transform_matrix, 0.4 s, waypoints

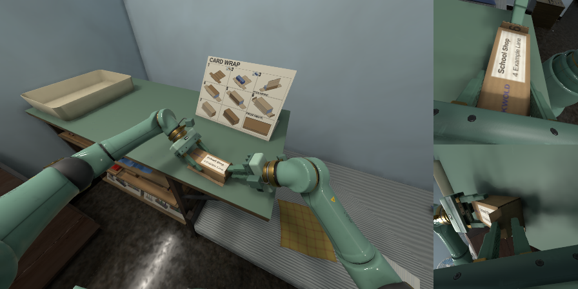R 484 9 55, 30 76 -58, -20 -54 -82, 19. L 528 122 32, -30 -76 -58, -93 37 0, 62. Base. Camera 200 15 456, 70 13 -70, 18 -98 0
right matrix: 0.931 -0.203 0.303 0.484 -0.364 -0.539 0.759 0.009 0.009 -0.817 -0.576 0.055; gripper: 0.019
left matrix: -0.214 -0.930 -0.299 0.528 -0.538 0.367 -0.759 0.122 0.815 -0.002 -0.579 0.032; gripper: 0.062
base: 0.000 0.000 0.000

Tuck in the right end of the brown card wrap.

right matrix: 0.931 -0.201 0.304 0.466 -0.364 -0.537 0.761 -0.037 0.010 -0.819 -0.573 0.046; gripper: 0.020
left matrix: -0.216 -0.929 -0.299 0.527 -0.544 0.369 -0.754 0.120 0.811 0.000 -0.585 0.031; gripper: 0.058
